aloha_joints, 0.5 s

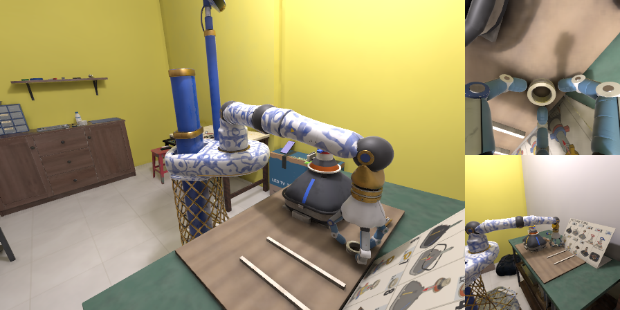R joints -117 -84 -124 30 -57 80 -2, 475 -508 19, -1 0 -100, 81 -59 -1, 52, tips 0 -34 135, 29 17 135, -29 17 134. Torso joints 492. Base. Camera 293 -995 435, -22 92 -32, 97 22 -6
[-2.049, -1.460, -2.167, 0.520, -1.000, 1.395, -0.027, 0.36, 0.000, -0.034, 0.135, 0.029, 0.017, 0.135, -0.029, 0.017, 0.134, 0.492, 0.000, 0.000, 0.000]

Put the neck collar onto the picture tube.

[-2.052, -1.455, -2.205, 0.527, -0.963, 1.377, -0.030, 0.30, 0.000, -0.028, 0.133, 0.025, 0.015, 0.133, -0.025, 0.015, 0.132, 0.492, 0.000, 0.000, 0.000]
